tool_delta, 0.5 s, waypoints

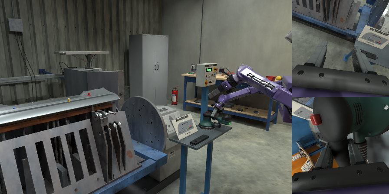R 601 603 1825, -57 67 -49, 48 74 47, 37. L 391 270 1235, -64 64 41, 54 0 84, 60. Base. Camera 710, 0 22 97, 100 0 0

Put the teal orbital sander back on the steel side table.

R498501492500499501525 L500500499500500500500 B500500500
